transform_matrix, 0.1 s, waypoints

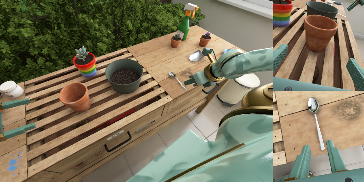R 327 -472 67, 50 -6 -86, -12 -99 0, 30. L 546 157 101, 0 -96 -29, -100 0 -1, 110. Camera 155 -43 498, 50 -35 -79, -58 -82 0
right matrix: 0.858 -0.121 0.498 0.327 -0.103 -0.993 -0.063 -0.472 0.502 0.002 -0.865 0.067; gripper: 0.030
left matrix: -0.011 -1.000 0.002 0.546 -0.288 0.001 -0.958 0.157 0.958 -0.011 -0.288 0.101; gripper: 0.110

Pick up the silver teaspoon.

right matrix: 0.862 -0.110 0.496 0.349 -0.092 -0.994 -0.061 -0.477 0.499 0.007 -0.866 0.044
left matrix: -0.013 -1.000 0.003 0.545 -0.293 0.001 -0.956 0.158 0.956 -0.013 -0.293 0.101
